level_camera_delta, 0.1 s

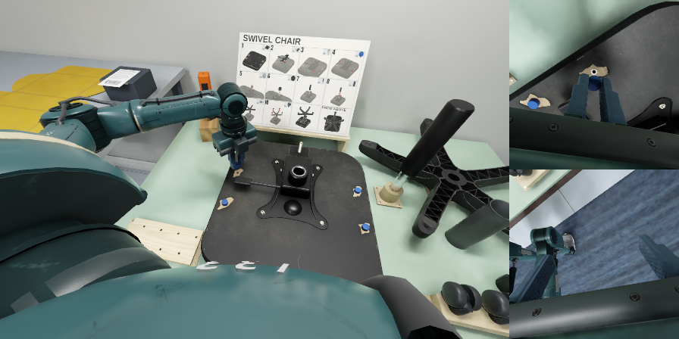R 484 335 -98, -1 100 -1, 85 0 -53, 110. L -53 461 443, 0 100 0, 84 0 55, 16. Base. Head 32 48. Camera 586, 0 74 67, 100 0 0

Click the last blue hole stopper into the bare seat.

L500512499500500500484 B500500500
